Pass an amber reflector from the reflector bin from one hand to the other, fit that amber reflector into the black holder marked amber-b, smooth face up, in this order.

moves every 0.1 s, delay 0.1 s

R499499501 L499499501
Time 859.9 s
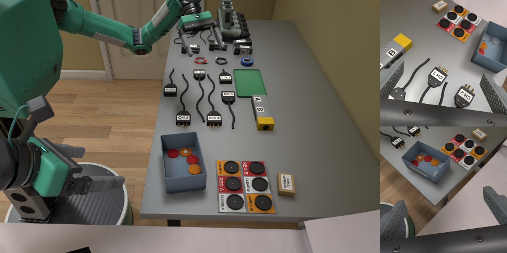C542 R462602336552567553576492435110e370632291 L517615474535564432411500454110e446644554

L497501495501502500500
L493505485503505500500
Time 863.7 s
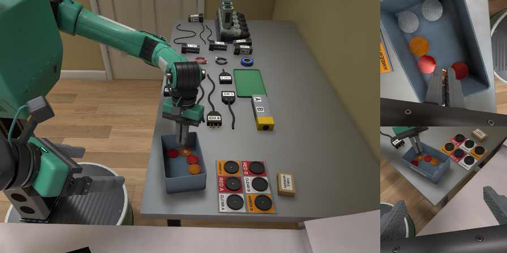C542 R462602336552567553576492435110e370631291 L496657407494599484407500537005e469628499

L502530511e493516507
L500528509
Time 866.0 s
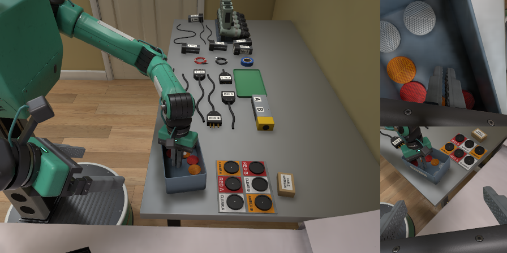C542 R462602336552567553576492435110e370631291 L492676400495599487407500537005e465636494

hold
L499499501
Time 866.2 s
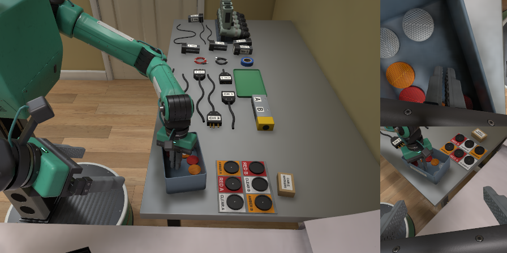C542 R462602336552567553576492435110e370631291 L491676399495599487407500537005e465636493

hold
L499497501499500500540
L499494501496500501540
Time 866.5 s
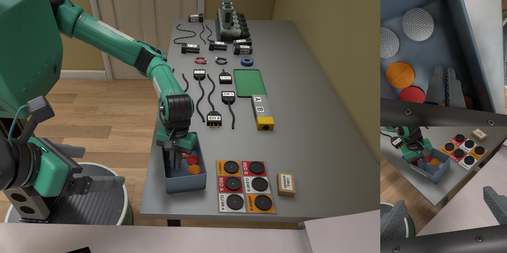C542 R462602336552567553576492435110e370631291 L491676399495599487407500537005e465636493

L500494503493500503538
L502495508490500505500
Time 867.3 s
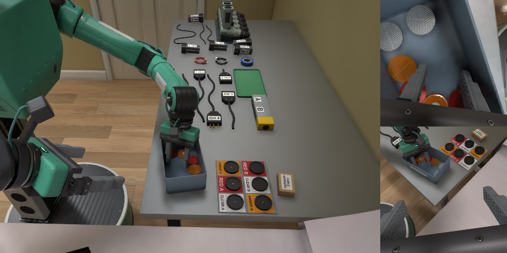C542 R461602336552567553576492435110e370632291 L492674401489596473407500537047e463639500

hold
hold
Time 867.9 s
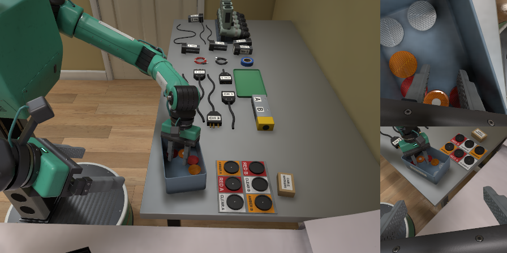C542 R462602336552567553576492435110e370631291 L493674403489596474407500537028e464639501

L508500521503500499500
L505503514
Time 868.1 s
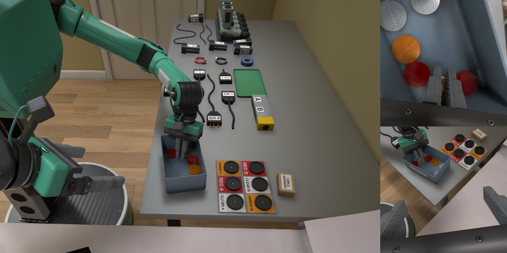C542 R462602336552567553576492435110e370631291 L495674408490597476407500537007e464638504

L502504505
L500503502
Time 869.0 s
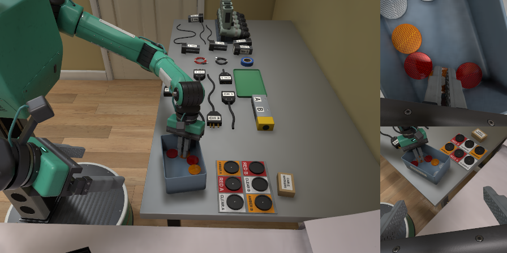C542 R461602336552567553576492435110e370631291 L497675410490597477407499537007e464638506

L495501492
L494501491
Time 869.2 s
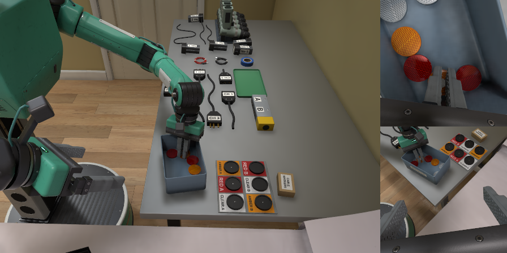C542 R462602336552567553576492435110e370631291 L496675409490597477407499537007e464638506

L493501489e498504488
L493501488
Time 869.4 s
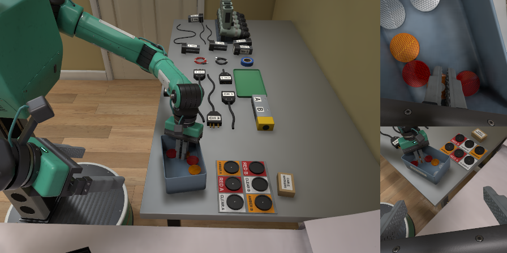C542 R461602336552567553576492435110e370632291 L495675407490597478407499537007e464638504

L492501486
L492500486
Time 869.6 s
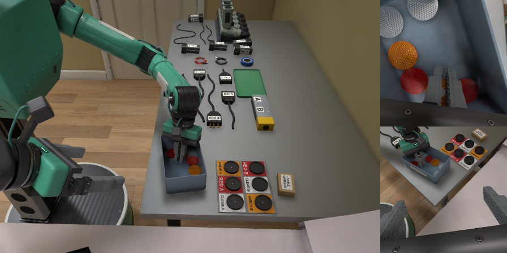C542 R462602336552567553576492435110e370632291 L494676404490597478407499537007e464638502

L493498489
L495498492
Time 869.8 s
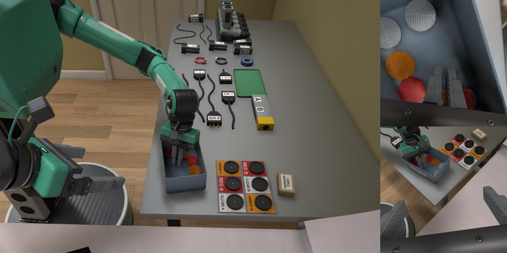C542 R462602336552567553576492435110e370632291 L492676401490597478407499537007e464639499

L497499496
hold
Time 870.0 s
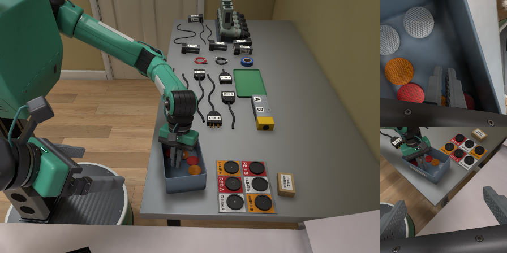C542 R462602336552567553576492435110e370631291 L491676399490597478407499537007e464638497

hold
L501497503500495500539
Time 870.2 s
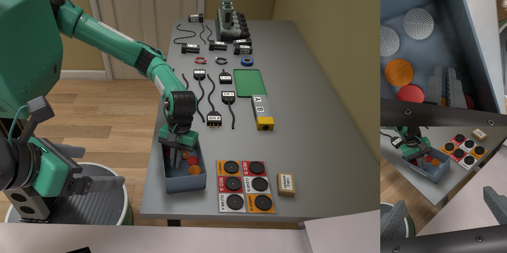C542 R462602336552567553576492435110e370631291 L491676399490597478407499537007e464638497

L502494505501489500500
L503493507502485500500
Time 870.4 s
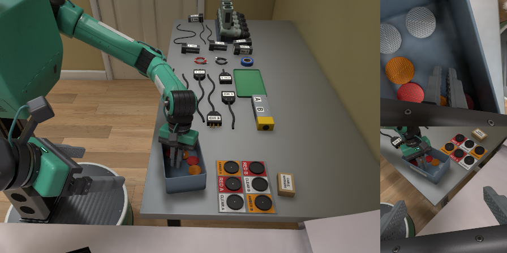C542 R462602336552567553576492435110e370631291 L492675400491597477405499533020e464638497

L503493507502483500500
L503495507503482500500
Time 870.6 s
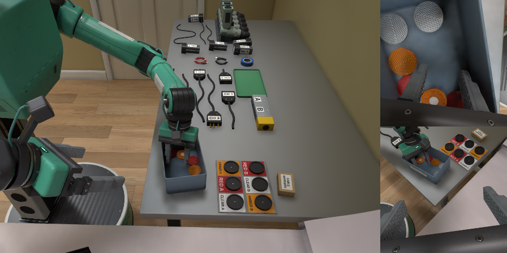C542 R462602336552567553576492435110e370631291 L492674401494597478402499521046e464638498

L503496507503482500500
L503496508502483500500e497504500
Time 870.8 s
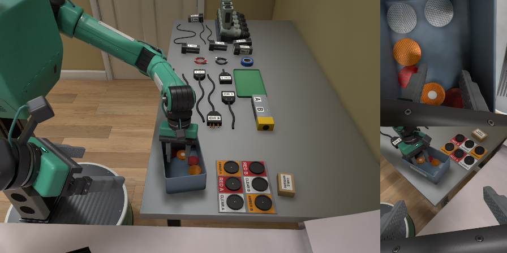C542 R462602336552567553576492435110e370631291 L493673402497598480400498508046e464638499

L503497508502483500500
L503499508502482500500
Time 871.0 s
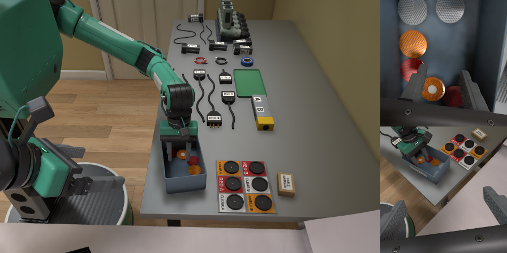C542 R462602336552567553576492435110e370631291 L494673404499598480400498495046e463639499

L503499507502482500500
L503499508503483500500
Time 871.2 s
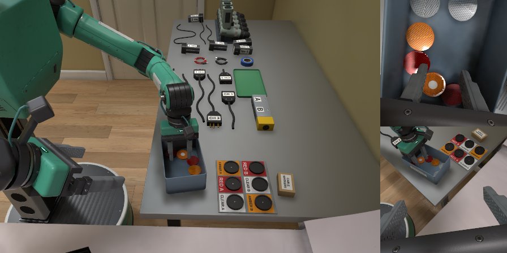C542 R462602336552567553576492435110e370631291 L495673405502598482402498481046e463640500

L504499508503483500500
L503499508502482500500
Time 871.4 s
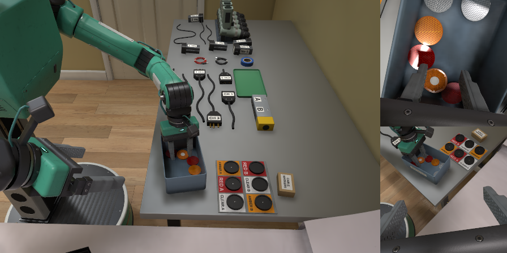C542 R462602336552567553576492435110e370631291 L496673407504599485405499469046e463640500

L503499508502482500500
L503499508502485500500
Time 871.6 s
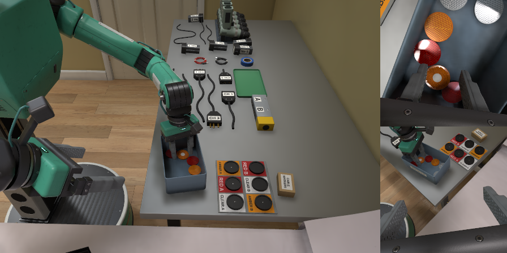C542 R462602336552567553576492435110e370631291 L497673408505599486410499456046e462641500

L502499506502488500500
hold
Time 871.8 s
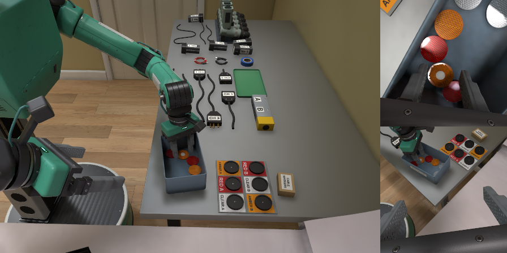C542 R462602336552567553576492435110e370631291 L497672410507599488415500447046e462641500

hold
L499499501500500500500
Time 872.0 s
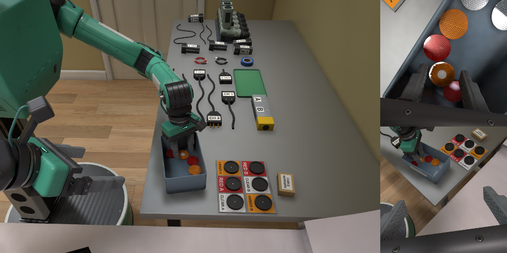C542 R462602336552567553576492435110e370631291 L497673410507599490417500444046e462641500

hold
L500500501
L499501502500498503500
L499503502500497506500
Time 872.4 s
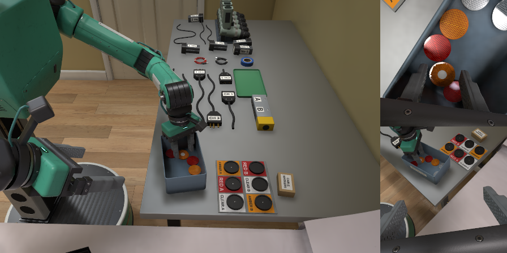C542 R462602336552567553576492435110e370631291 L498673410506599490417500444046e462641500

L499505502499497507500
L499507501499498505500
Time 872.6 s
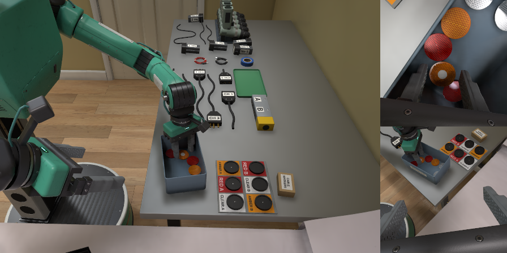C542 R462602336552567553576492435110e370631291 L498674410502599490419495442046e462641499

L499506501500499503500
L500503501
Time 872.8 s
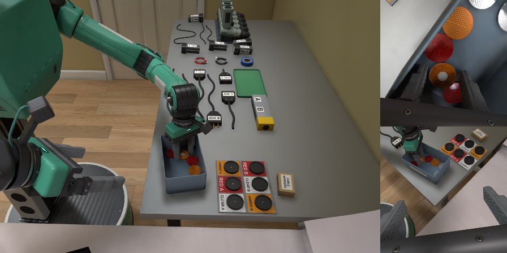C542 R462602336552567553576492435110e370631291 L497676410498599489420492441046e462642499

L500501501
L499500501e498504498
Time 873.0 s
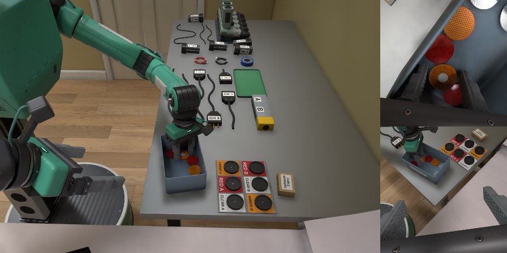C542 R462602336552567553576492435110e370631291 L498676410497599490420492441046e461642499

hold
L499499501
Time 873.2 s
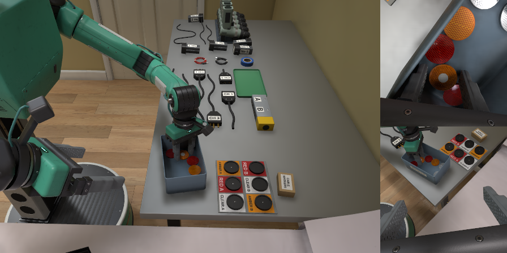C542 R462602336552567553576492435110e370631291 L497676410498599489420492441046e461643499

L499499501500500500496
hold
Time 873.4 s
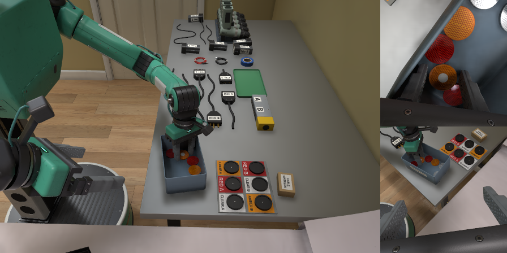C542 R462602336552567553576492435110e370631291 L498676410498599489420492441044e461643498

L499499501500500500496
hold
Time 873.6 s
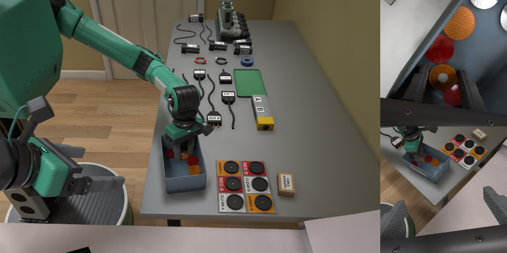C542 R462602336552567553576492435110e370631291 L497676410498599490420492441040e461643498

L500499501500500499496
hold
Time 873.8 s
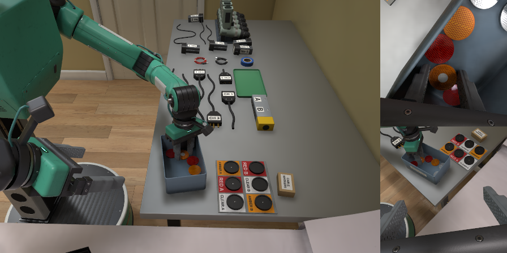C542 R462602336552567553576492435110e370631291 L497676410498599490420492441039e461643498

L499499501
hold
hold
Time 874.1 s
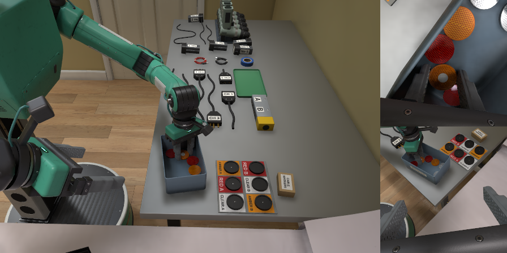C542 R462602336552567553576492435110e370631291 L497676410498599490420493441039e461643499

hold
R504492504502502502460 L499488501
R511485508504505504460 L500475501
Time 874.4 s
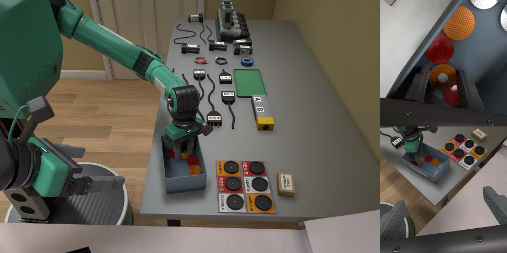C542 R462602336552567553576492435110e370631291 L497676410498599490420492441039e461643499

R518477513506508507465 L500461502499500500500e516472503
R523472515508510508500e514450485 L500454502499500501500e521459508
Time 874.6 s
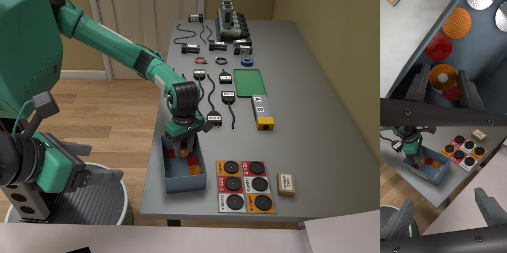C542 R464599337552567553574496433076e372627289 L498672410498599490420493440039e462641498

R523471514508511508500e515453489 L503457502496500501500e517466507
R521475512508511508500e525473497 L506465501494500502500
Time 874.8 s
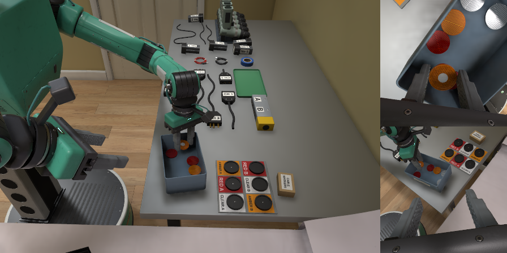C542 R469594340551567553569505428062e374616286 L498662411498599489420492440039e467633500

R521476514508511508500e542492506 L509471501491500503500
R524474516509511508500 L513474501487500504500
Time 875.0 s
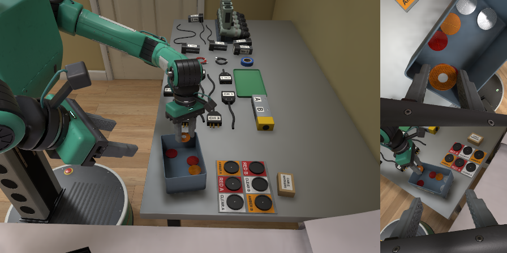C542 R474588342551568553562513423062e379609285 L499655411497599485420488441039e469629502

R526473519509511509500 L516476502483500504500
R525474520509512510500 L517477502481500504500
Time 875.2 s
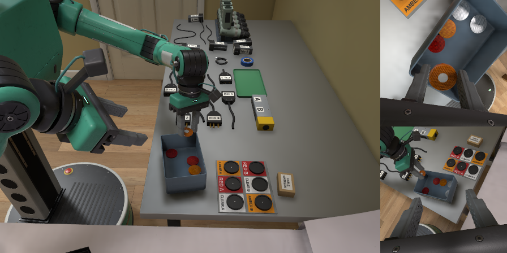C542 R479583345551568553555522419062e390609287 L502649411494597476421481442039e469628503

R524476520509512510500 L517477502481499505500
R523479520509512509500 L517477502482499505500
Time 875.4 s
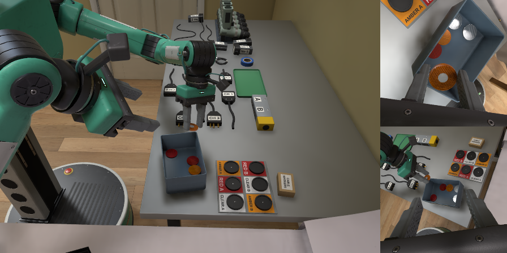C542 R485578350550568553546531417062e401608290 L506644411491592463421471446039e469629506

R523481520509512509500 L517477502482500504500
R523482521509512509500 L516476503482500504500
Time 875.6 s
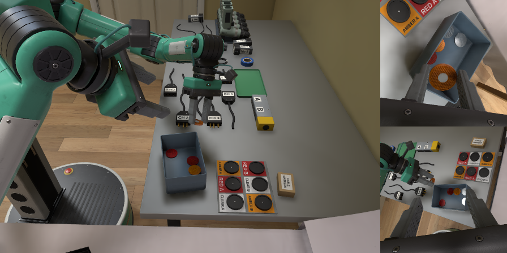C542 R490574354550568553536540416062e409605293 L510640411488586451423461450039e468630508

R523484521509512509500 L516476503482499505500
R523486522509512509500 L516476503481499505500
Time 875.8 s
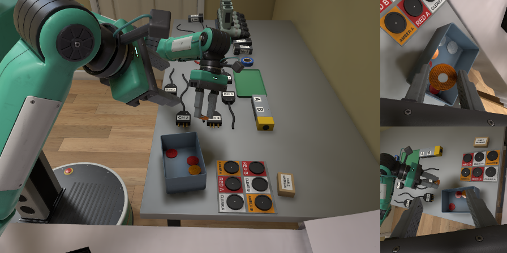C542 R495570358550568553525548416062e416603297 L513635412486579440424452456039e468631510

R522487523510512510500 L515477504481500504500
R522489524510512510500 L515476504482500504500
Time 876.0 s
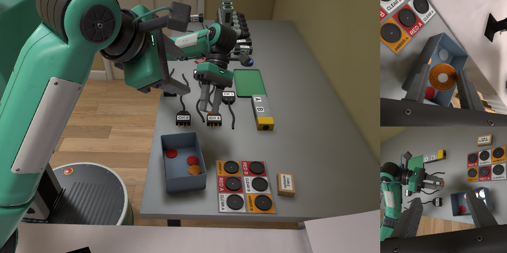C542 R500567362550568554514555417062e422601301 L517630412483569430426444462039e467632510

R521491524509512509500 L515476504482500505500
R521493524509512509500 L514476504482500505500
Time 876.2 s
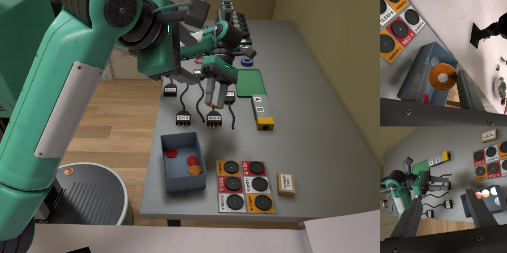C542 R505565367549568554502562421062e428598305 L520625413481559421428437470039e467633510

R520494525509512510500 L514477505482499505500
R520497526509512510500 L514476506482499504500e498505489
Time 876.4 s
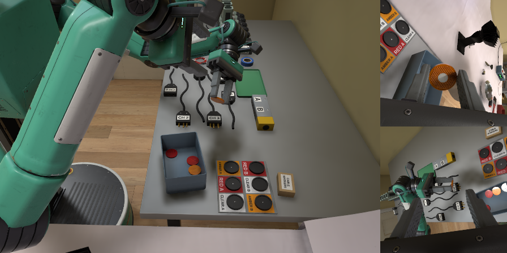C542 R510564372549568555491566426062e433597309 L524620414479547414431431480039e466634509

R520498526509512509500 L514476507481499504500
R520500526509512509500 L514476506481500505500
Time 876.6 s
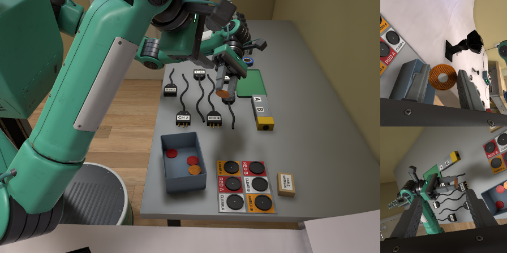C542 R515563377548568555479570432062e437595313 L527615415478534409433427488039e466635507

R519501527509511510500 L514477506482500505500
R518504528509512510500 L513477507482500504500
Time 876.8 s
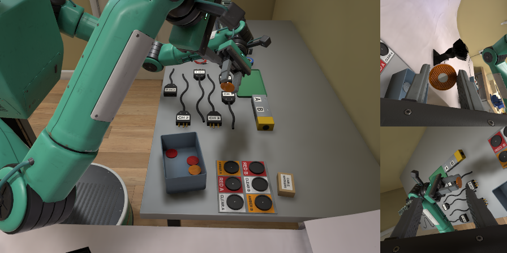C542 R519563383548568555468572439062e441594317 L530610416477520405436423499039e465636505

R518506528509512509500 L512477508482499505500
R518507529509512509500 L512476508482499505500
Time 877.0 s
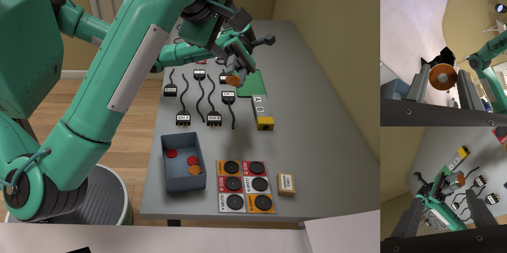C542 R523564389548568556457573447062e444594321 L533606417477507403438422509039e465636502

R517509530509512510500e516506525 L512477508482500504500
R517511529509512510500e516507526 L512477509482500504500
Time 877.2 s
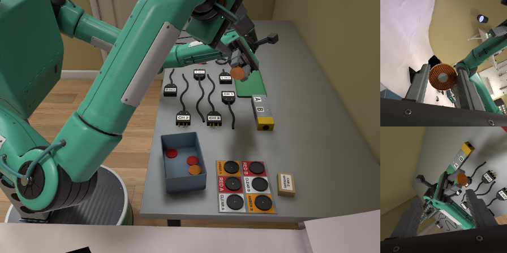C542 R527566395548568556448573456062e447594326 L536601419477493403441422519039e465636500

R517513530509512510500e512507522 L511477509482500505500
R517514531509512509500 L511478509482499505500
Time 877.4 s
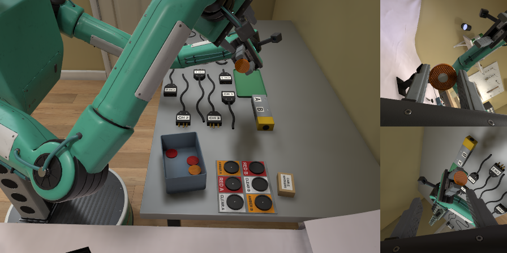C542 R531569401548568556439571466062e450595331 L539596421477480405443423530039e466634497

R516515531509512509500 L511477509482499505500
R515516530509511509500 L511478510482500505500
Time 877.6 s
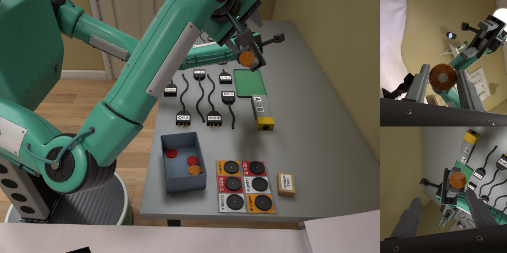C542 R535572407548567556431568477062e453596335 L542592422479467408446426540039e466634494

R513514528508510509500 L510480509483500504500
R510511521506508507500 L507485507487499503500
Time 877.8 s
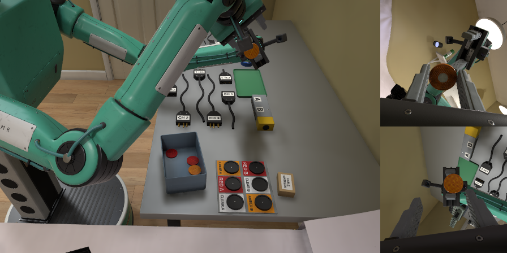C542 R539575414548567557425565487062e455598340 L545587425480454414449430549039e466632491

R506506514504505504500 L503490505492499502500
L500495503
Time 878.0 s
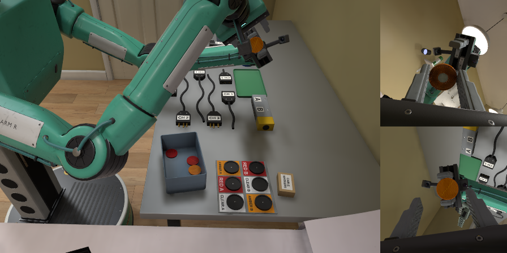C542 R541578419547567557420560495062e456599343 L547584426481445419450434556039e466631489

hold
hold
